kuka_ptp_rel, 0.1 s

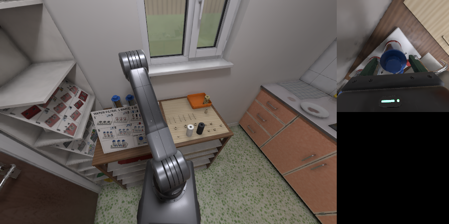R joints -26 60 54 0 66 57, 680 230 154, 0 0 -100, -51 -86 0, 90. Torso joints 535. Base. Camera -86 4 777, 69 2 -72, 2 -100 0

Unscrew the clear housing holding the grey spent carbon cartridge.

PTP_REL {A1 -0.05, A2 -1.36, A3 -1.20, A4 -0.02, A5 2.58, A6 4.16}
GRIP(94.5)
